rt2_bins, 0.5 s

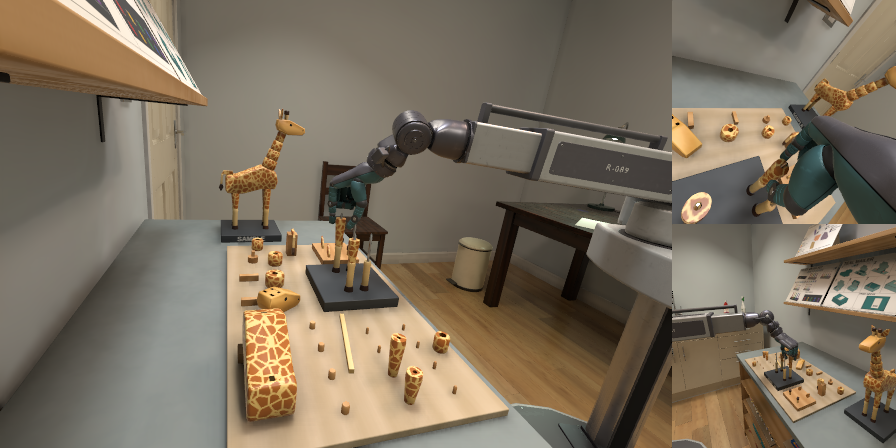R 750 38 153, 6 8 -99, 87 -50 1, 13, tips 15 25 122, 15 70 123, 7 36 83, -9 31 77, -18 31 68. Camera 732 745 354, 4 -96 -28, -99 -7 10

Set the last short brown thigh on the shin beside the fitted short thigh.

0 132 137 140 128 128 128 218 128 128 128 128 128 128 128 129 129 128 128 129 128 128 129
